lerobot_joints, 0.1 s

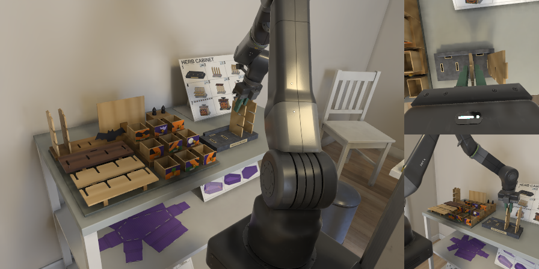R joints 34 43 75 15 46 -42, 553 -355 141, 34 0 -94, -1 -100 0, 15. Torso joints 469. Base. Camera -162 448 547, 68 -58 -45, -62 -78 7
{"j1.pos": 33.7, "j2.pos": 42.6, "j3.pos": 75.4, "j4.pos": 15.1, "j5.pos": 45.9, "j6.pos": -42.4, "grip.pos": 13, "t1.pos": 468.8, "forward.pos": 0.0, "left.pos": 0.0, "turn_left.pos": 0.0}

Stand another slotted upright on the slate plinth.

{"j1.pos": 33.7, "j2.pos": 42.6, "j3.pos": 75.2, "j4.pos": 15.1, "j5.pos": 46.2, "j6.pos": -42.3, "grip.pos": 18, "t1.pos": 468.7, "forward.pos": -0.1, "left.pos": -0.2, "turn_left.pos": 0.0}
